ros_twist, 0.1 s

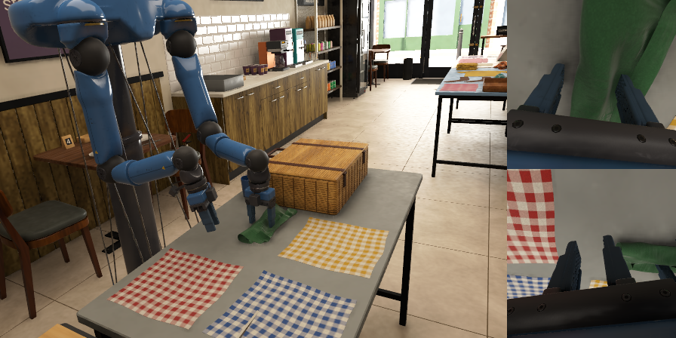R 439 -183 887, 24 9 -97, -34 94 0, 31. L 504 11 815, 0 0 -100, 100 0 0, 67. Base. Camera 1115 -1030 1451, -49 80 -34, 87 49 -7

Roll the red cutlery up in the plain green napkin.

right_twist: {linear: {x: 0.000, y: 0.000, z: 0.000}, angular: {x: 0.00, y: 0.00, z: 0.00}}
right_gripper: {position: 0.031}
left_twist: {linear: {x: 0.000, y: 0.000, z: 0.000}, angular: {x: 0.00, y: 0.00, z: 0.00}}
left_gripper: {position: 0.063}
cmd_vel: {linear: {x: 0.000, y: 0.000}, angular: {z: 0.00}}
